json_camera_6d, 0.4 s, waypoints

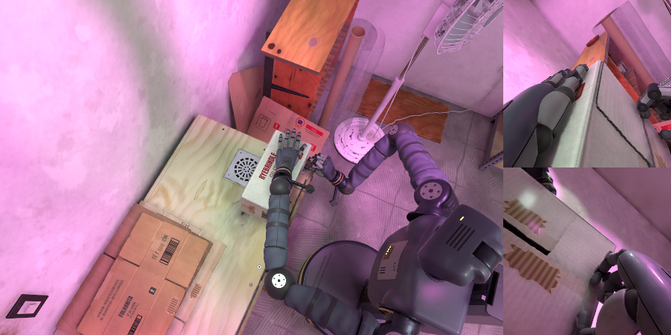R 221 -22 1404, -90 -38 23, -6 -41 -91, 20, tips 17 24 106, 17 74 108, 6 43 74, -10 40 66, -21 39 60. L 155 -40 1341, 10 -7 99, -21 97 9, 29, tips 56 -104 74, 26 -144 97, 5 -153 102, -18 -146 97, -40 -123 85. Base. Camera 2161, 0 -38 -93
{"right": {"position": [0.221, -0.022, 1.404], "rotation": [-0.439, 0.830, -0.344, -0.064, -0.410, -0.910], "gripper": 0.020, "thumb": [0.017, 0.024, 0.106], "index": [0.017, 0.074, 0.108], "middle": [0.006, 0.043, 0.074], "ring": [-0.010, 0.040, 0.066], "little": [-0.021, 0.039, 0.060]}, "left": {"position": [0.155, -0.040, 1.341], "rotation": [0.972, 0.218, -0.087, -0.210, 0.973, 0.092], "gripper": 0.029, "thumb": [0.056, -0.104, 0.074], "index": [0.026, -0.144, 0.097], "middle": [0.005, -0.153, 0.102], "ring": [-0.018, -0.146, 0.097], "little": [-0.040, -0.123, 0.085]}, "base": [0.000, 0.000, 0.000]}

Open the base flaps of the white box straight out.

{"right": {"position": [0.219, -0.018, 1.423], "rotation": [-0.436, 0.833, -0.340, -0.153, -0.441, -0.885], "gripper": 0.009, "thumb": [0.017, 0.023, 0.106], "index": [0.017, 0.068, 0.108], "middle": [0.007, 0.043, 0.074], "ring": [-0.010, 0.040, 0.065], "little": [-0.021, 0.039, 0.060]}, "left": {"position": [0.152, -0.033, 1.359], "rotation": [0.971, 0.222, -0.087, -0.216, 0.974, 0.074], "gripper": 0.030, "thumb": [0.055, -0.103, 0.076], "index": [0.026, -0.143, 0.097], "middle": [0.005, -0.153, 0.102], "ring": [-0.017, -0.145, 0.097], "little": [-0.039, -0.121, 0.086]}, "base": [0.000, 0.000, 0.000]}
